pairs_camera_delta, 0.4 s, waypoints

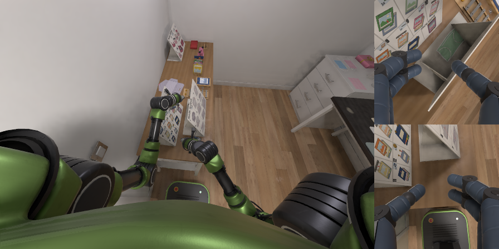R 26 90 755, 6 -9 99, 99 9 -5, 30, tips 0 -24 145, 12 23 147, -12 23 147. L -69 -146 857, 5 0 100, 82 -57 -4, 40, tips 0 29 145, 12 -28 147, -12 -28 147. Base. Head 6 60. Camera 1005, 0 -50 -87

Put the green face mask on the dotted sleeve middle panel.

R: position x=+0 y=-1 z=+1 rotation rx=-0.1 ry=+0.0 rz=+0.0 grip=+1 thumb thumb_x=+0 thumb_y=+0 thumb_z=+0 index index_x=+0 index_y=-1 index_z=-1 middle middle_x=+0 middle_y=-1 middle_z=-1 | L: position x=+0 y=-1 z=+1 grip=+1 thumb thumb_x=+0 thumb_y=+0 thumb_z=+0 index index_x=+0 index_y=+0 index_z=+0 middle middle_x=+0 middle_y=+0 middle_z=+0 | base forward=+15 left=+0 turn_left=+0.0
